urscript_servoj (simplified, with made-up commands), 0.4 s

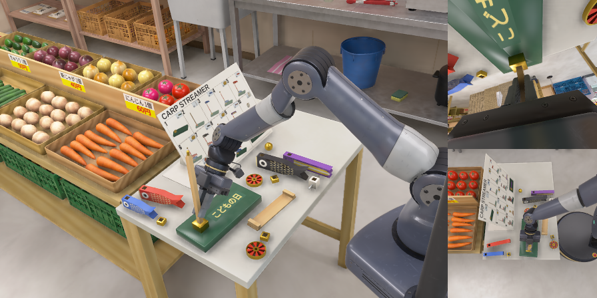R joints -27 62 68 51 54 -113, 502 387 87, -19 62 -76, -96 -29 0, 12. Torso joints 487. Base. Camera -344 717 948, 72 -37 -59, -51 -85 -10
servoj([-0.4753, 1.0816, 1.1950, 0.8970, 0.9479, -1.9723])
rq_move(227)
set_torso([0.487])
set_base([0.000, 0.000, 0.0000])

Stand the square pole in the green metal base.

servoj([-0.4751, 1.0872, 1.1890, 0.8946, 0.9502, -1.9690])
rq_move(255)
